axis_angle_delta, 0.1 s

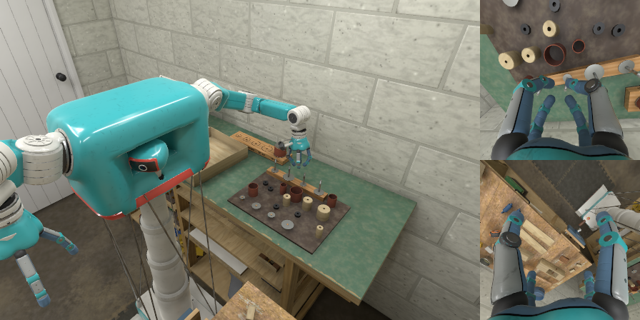R 298 -379 454, 1 -9 -100, 2 100 -9, 126, tips 0 -73 123, 72 0 123, 0 72 123, -72 0 123. L 287 557 169, 16 -4 -99, -88 -47 -12, 27, tips 0 20 124, 20 0 123, 0 -20 123, -20 0 123. Base. Camera 775 -360 901, -55 61 -58, 75 66 -1

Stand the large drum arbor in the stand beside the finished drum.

right position: 0.0 0.0 0.0
left position: -2.7 1.9 0.4; rotation: 0.03 0.52 0.86 8.2; gripper: 2.7; thumb: 0.0 0.0 0.0; index: 0.0 0.0 0.0; middle: 0.0 0.0 0.0; ring: 0.0 0.0 0.0
base: 0.0 0.0 0.0
